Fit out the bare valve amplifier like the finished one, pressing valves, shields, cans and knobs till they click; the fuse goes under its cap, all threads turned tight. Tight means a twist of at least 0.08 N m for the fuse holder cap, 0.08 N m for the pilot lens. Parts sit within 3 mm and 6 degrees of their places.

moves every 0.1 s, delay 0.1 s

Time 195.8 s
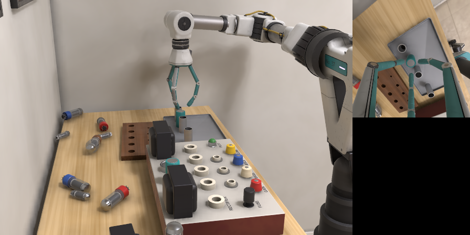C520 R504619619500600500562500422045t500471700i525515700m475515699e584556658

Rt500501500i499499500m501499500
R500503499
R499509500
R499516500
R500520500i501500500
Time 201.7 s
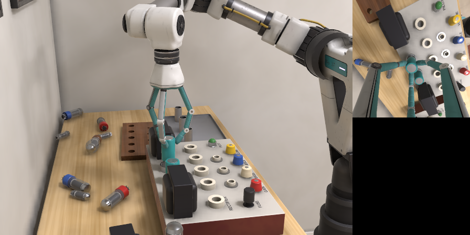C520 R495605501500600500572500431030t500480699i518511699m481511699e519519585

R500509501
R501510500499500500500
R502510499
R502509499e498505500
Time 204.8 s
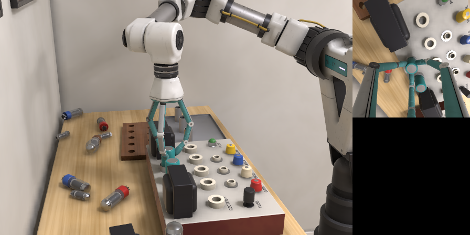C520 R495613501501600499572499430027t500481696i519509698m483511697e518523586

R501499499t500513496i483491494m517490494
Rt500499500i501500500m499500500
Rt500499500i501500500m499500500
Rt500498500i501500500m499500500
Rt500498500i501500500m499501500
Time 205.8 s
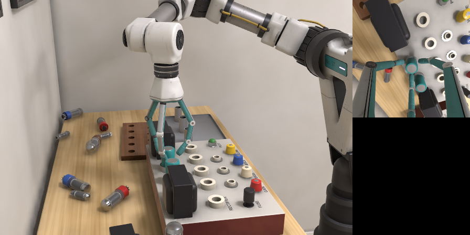C520 R495613501500600499572499431049t500470698i527515699m474516699e518523586

Rt500499501m499500500
R501496499
R501492499
R501483499
R502473499
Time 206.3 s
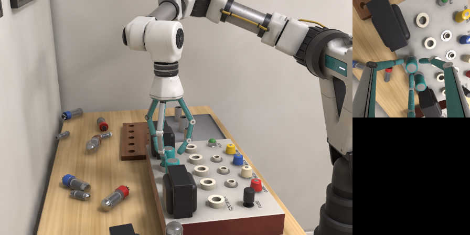C520 R495612501500600499572499431051t500468699i528516699m472516699e518523586

R502459499
R501446499501500500500
R501446499e510478497
R501458499e508482495
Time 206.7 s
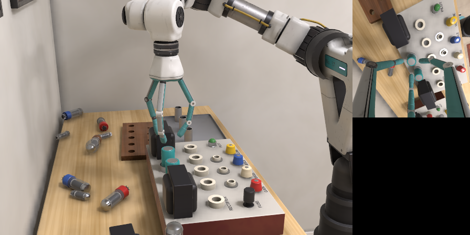C520 R495597501500600499572499431051t500468699i528516699m472516699e520518587

R502475499501500500500
R501488499
hold
hold
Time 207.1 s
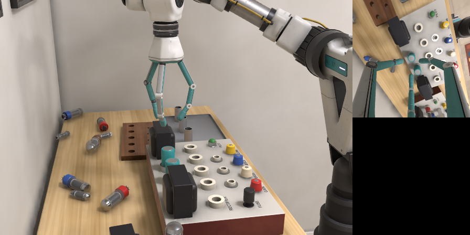C520 R495589501500600500572500431051t500468699i528516699m472516699e523512586

hold
B500500501
B502495509
B505487523
B508477539
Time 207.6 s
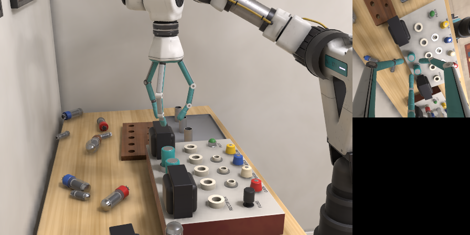C520 R495589500500600500573500431051t500468699i528516699m472516699e522512585

B512469552
B514463561
B515461566
B516462567
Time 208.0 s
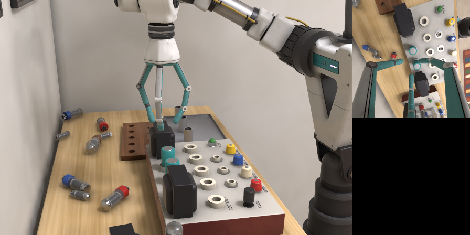C520 R492589492500600500582500443051t500468699i528516699m472516699e506512582

B515464564
B513469556
B510476543
B506485528
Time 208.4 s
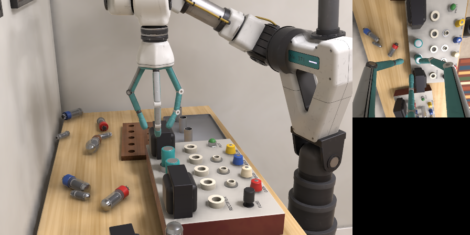C520 R489589484500600500592500460051t500468699i528516699m472516699e487512572

B503493513
hold
hold
hold
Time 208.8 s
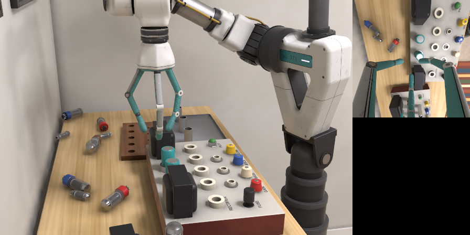C520 R490589480500600500594500465051t500468699i528516699m472516699e482512567

hold
hold
R496500508500496500500t500505500i496498500m504498500 B500500500
R490502515500490500500
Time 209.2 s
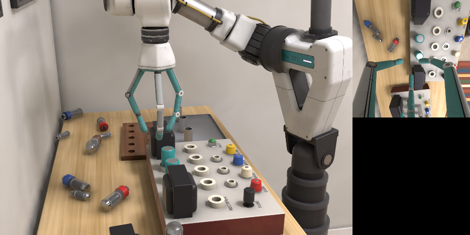C520 R490589480500600500593500464051t500468699i528516699m472516699e482512569

R479505528500481500500i496498500m504498500
R469507541500473500500t500503499i496498499m504498499
R462509551500468500500t500508498i490494497m509494497
R459511555500465500500t500500501i500500501m500500501
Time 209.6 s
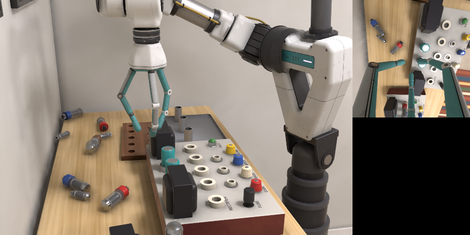C520 R483590488500600500599500483041t500473699i523513699m477514699e479516577

R459513555500464500500t500497501i503502501e495523553
R458514555501463501500
R459514555501463501500m498501500
R459515555501463501500
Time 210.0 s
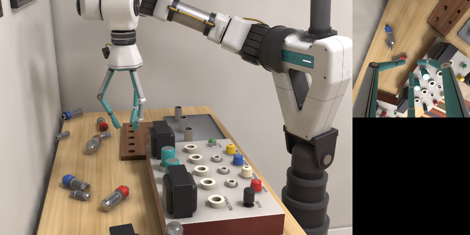C520 R470594505501600499598499520039t500474699i522513699m478513700e477524596

R459516555500463500500
R459517555500463500500e507522542
R459519554500463501500e509519539
R459521554501463501500
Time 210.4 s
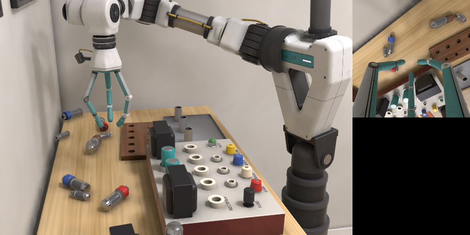C520 R453601527501600499576500565041t500473699i523514699m477514699e478532612

R460525553501463501500
R461528551501463501500
R465532547500464501500
R470536541500466501500
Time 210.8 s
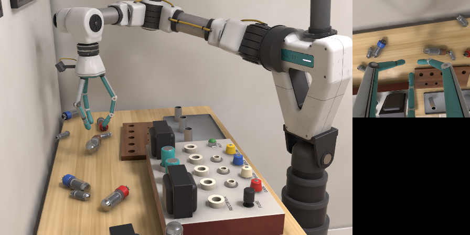C520 R439610545501600500541500591041t500473699i523514699m477514699e481539624

R479533529500473500500
R489526516500481500500
R496515505500489501500
R500506501
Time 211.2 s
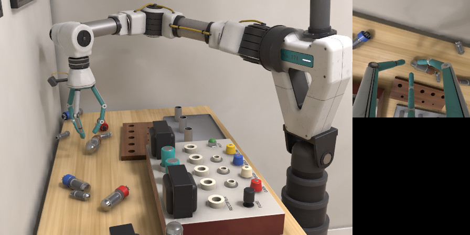C520 R430622557501600500508500600041t500473699i523514699m477514699e483545629

hold
hold
hold
R505501499
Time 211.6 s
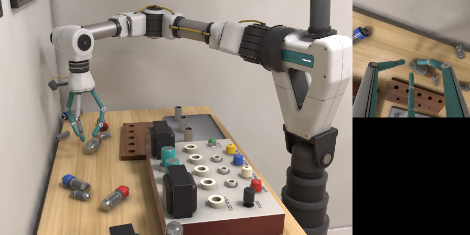C520 R430623557500600500504500600041t500473699i523514699m477514699e483546629

R508505498
R510513497
R510519497
R507522498
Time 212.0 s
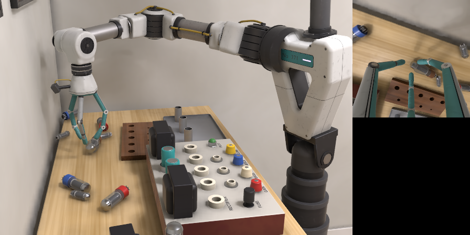C520 R431626557500600500504500600041t500473699i523514699m477514699e483547630

R504521499e498504498
R502515500e499503499
R501510500
hold
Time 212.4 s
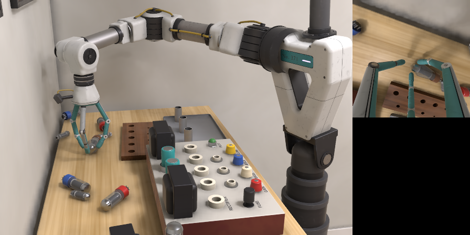C520 R433633557500600500504500600041t500473699i523514699m477514699e483548630

hold
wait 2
Ri498499501m502499501
hold
hold
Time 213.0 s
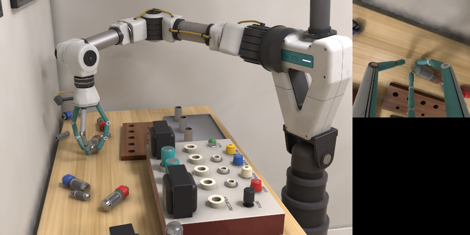C520 R433635557500600500504500600040t500473699i523513700m477513700e483549630

Ri498499501m502499501
hold
Ri498499501m502499501
Ri498499500m502498500
Ri498498500m503498500
Ri497498500m503498500
Rm503498500
Ri497499500m504498500
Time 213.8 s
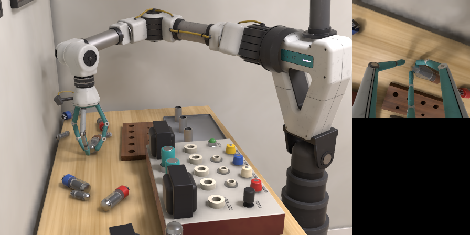C520 R433635557500600500504500600034t500473699i519510701m481510702e483549630

Ri496499499
Rm503500499
hold
R502496498m503500499
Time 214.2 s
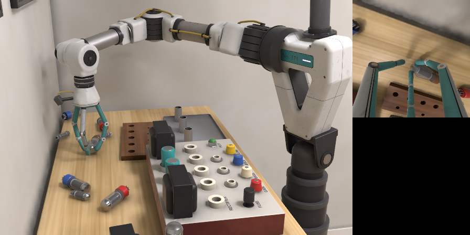C520 R433635557500600500504500600033t500473699i519510701m482509702e483549630

R501490496i497500500
R501480496
R501468499
R502461505501500500500
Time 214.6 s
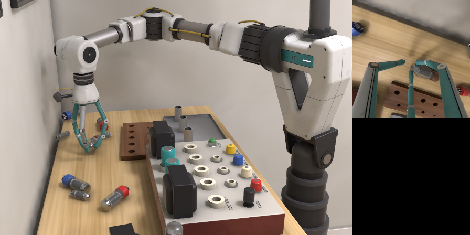C520 R432631556500600500504500600033t500473699i519510702m482510702e483548629

R503459513
R503463522499500500500
R503470530497500500500
R503478535492500500500
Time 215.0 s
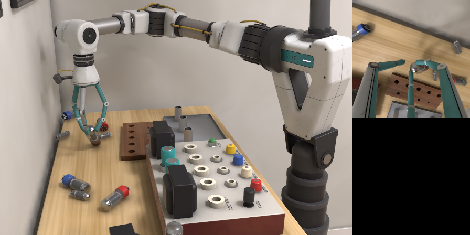C520 R433618561500600499504501600033t500473699i519510702m482510702e485545632

R503486536488500501500
R502492532487500501500
R502495524489500500500
R502497514493500500500
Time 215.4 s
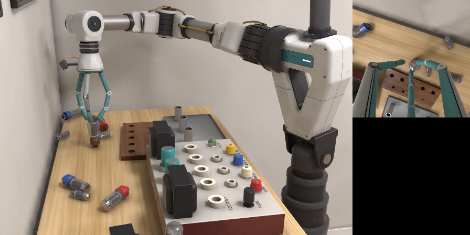C520 R433613572499599486504514599033t500473699i519510702m482510702e494549645

R501499506
R502501501
R502503499
R502504499
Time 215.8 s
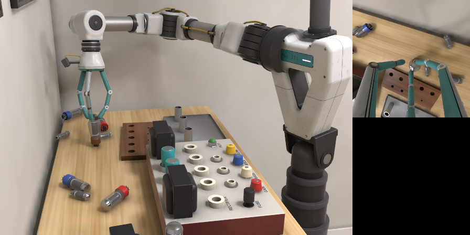C520 R433614574499598482504518598033t500473699i518510702m482510702e498551649

hold
hold
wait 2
Ri498500500m502500500
Ri499500500m501500500
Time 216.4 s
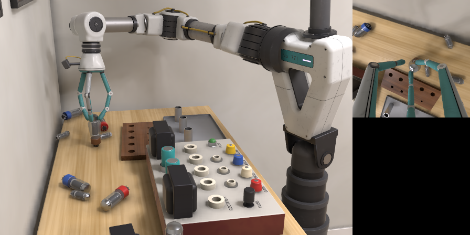C520 R433615574499598482504518598034t500473699i519510702m481510702e498551649

Rt500499500i501501500m499501500
Rt500498500i502501500m498501500
Rt500497500
Rt500497500i503502500m497502500
Ri504503499m495503499
Rt500501500i503503498m496503498
Rt500502500i501501498m499501498
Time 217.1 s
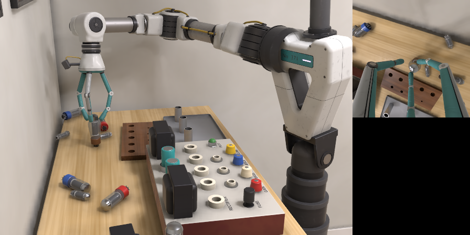C520 R433615574499598482504518598043t500469699i523513702m477513701e498551649

Rt500504500
R501499500503500500500i499499499
R501499500508500500500t500502500m501500500
R502499499512500500500
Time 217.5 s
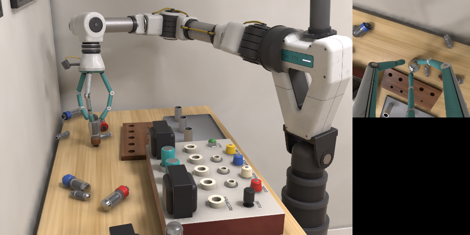C520 R433615575499599484504516599041t500473699i523513700m476513700e498551649

R502499500515500499500e484488482
R502499500513500499500
R502499500
hold
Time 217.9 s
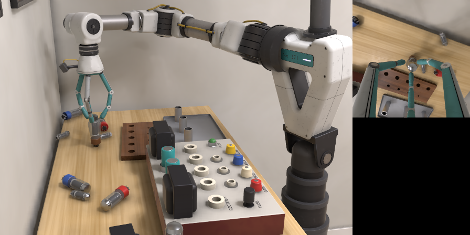C520 R434615576500600499504501600040t500474699i523513699m477513700e493548644

hold
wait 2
Rt500505500i496498500m504498500
R501499499
Rt500505500i496498500m504497500
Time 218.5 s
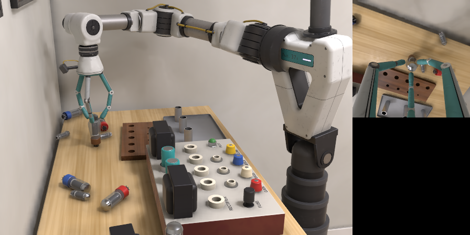C520 R434615576500600500504500600038t500475699i522512699m478513700e492547643

Rt500505500i496498500m504497500
Rt500505500i496498500m504498500
R501497499t500505500i496498500m505498500
R501493499t500505500i500501500m500501500
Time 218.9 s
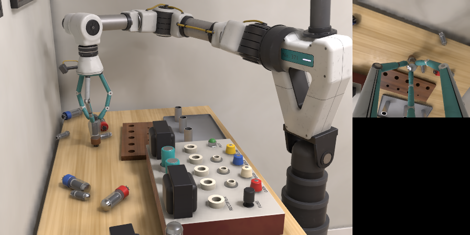C520 R433615576500600500504500600026t500482699i517510700m483509700e492547642

R502486499t500501500i498499499m503499499
R506472494t500505498i490494497m510494497
R512459487500499501500t500509496i483490494m517490494
R521454474t500513495i481489493m519489493
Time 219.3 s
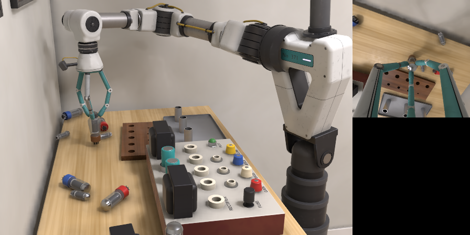C520 R434613575500600500504500600025t500484700i518510700m483510700e492546642

R529455464i481491493m519491493e492481484
R534460456e490478480
R537464452i481490493m519490493
R539467450t500511497
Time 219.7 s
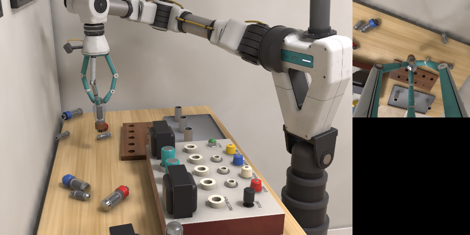C520 R442597564499600500503500600021t500486698i516509699m484509700e490540638

R541470450500499499500
R541473449
R541475448e489479469
R542477447e489479465
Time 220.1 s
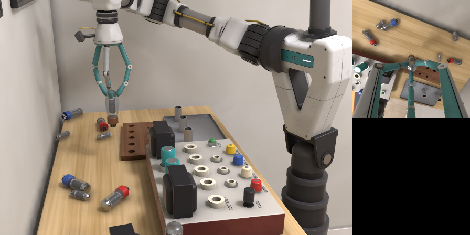C520 R455586547500600501502499600021t500486699i516509699m484509700e485533628

R542478447e491477463
R542480446500499500500
R542481446
R543482446
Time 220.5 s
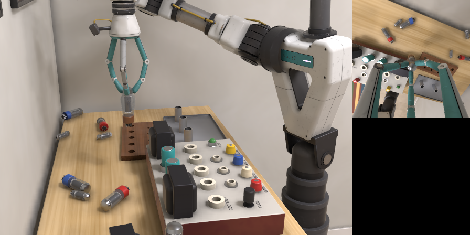C520 R469579528500600501502499600021t500486699i516509699m484508700e482524614

R543484446e497479453
R543486446t500511496i481491493m519491492
R543488446499499500500
R544490445
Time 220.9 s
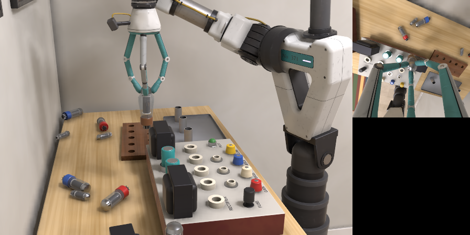C520 R484573510499600501501499600021t500486699i516509699m484509700e480516596

R544493445e506485447
R544495445e509486446
R544498445e511489446
R543503445499499500500e512493445
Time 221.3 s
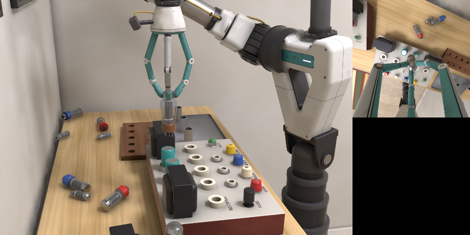C520 R498571490499600501501499600021t500486698i516509699m484509699e482510576

R543508445
R542516447
R540524451
R533535459i480492493m519492493
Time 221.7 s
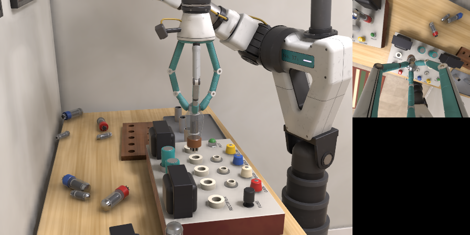C520 R511573474499600501500499600021t500486698i516509699m484509699e487508555

R526542468
R516539480499499500500
R509529490
R504516497
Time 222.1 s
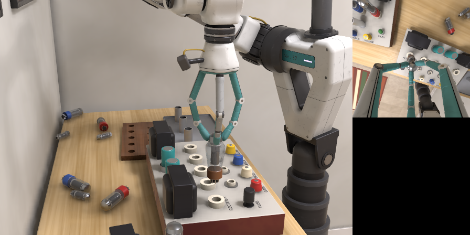C520 R522585460499600501500499600021t500486698i516510699m484509699e490513541

hold
hold
hold
hold
